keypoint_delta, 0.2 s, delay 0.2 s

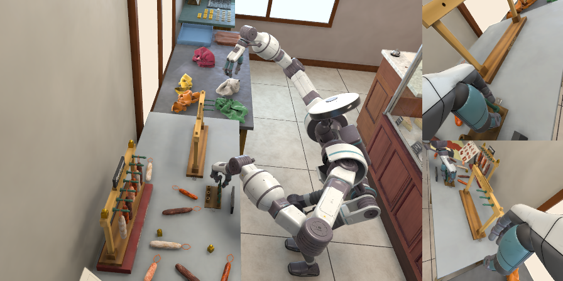R 215 987 1913, 0 100 0, -74 0 -68, 37, tips 22 29 153, 30 87 155, 6 86 154. L 149 1275 1250, 0 100 0, 73 0 -68, 13, tips 21 -34 153, 23 -81 155, 9 -54 93. Base. Camera 1332, 5 62 78, 100 -8 0

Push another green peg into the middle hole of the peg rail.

R500500500t500500500i500500500m500500500 L500500500493499507508499493t500493500i501509500m500500500
